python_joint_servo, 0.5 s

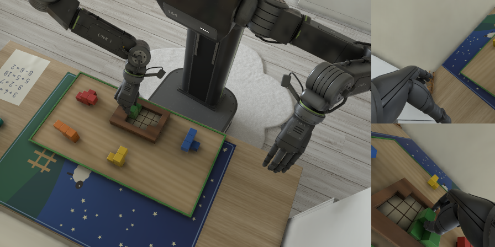R joints 98 25 -124 132 36 -75 115, 414 -40 73, -1 -2 -100, 99 13 -1, 12, tips 12 22 105, 12 55 105, 5 38 53, -9 36 47, -18 35 43. L joints -59 80 88 127 86 -83 27, 405 405 311, 0 0 -100, -100 0 0, 81, tips 13 10 103, 18 -89 104, 3 -90 105, -11 -90 102, -24 -88 86. Torso joints 652. Base. Camera 787 324 1006, -41 -18 -90, -52 85 7
right.servo_j([1.709, 0.428, -2.165, 2.296, 0.633, -1.318, 2.009])
right.gripper.move(0.012)
right.move_thumb(0.012, 0.022, 0.105)
right.move_index(0.012, 0.055, 0.105)
right.move_middle(0.005, 0.038, 0.053)
right.move_ring(-0.009, 0.036, 0.047)
right.move_little(-0.018, 0.035, 0.043)
left.servo_j([-1.027, 1.393, 1.538, 2.212, 1.496, -1.440, 0.466])
left.gripper.move(0.081)
left.move_thumb(0.013, 0.010, 0.103)
left.move_index(0.018, -0.089, 0.104)
left.move_middle(0.003, -0.090, 0.105)
left.move_ring(-0.011, -0.090, 0.102)
left.move_little(-0.024, -0.088, 0.086)
torso.move(0.652)
base.move(0.000, 0.000, 0.000)

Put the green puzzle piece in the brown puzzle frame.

right.servo_j([1.709, 0.428, -2.165, 2.297, 0.634, -1.317, 2.009])
right.gripper.move(0.016)
right.move_thumb(0.012, 0.018, 0.105)
right.move_index(0.013, 0.058, 0.105)
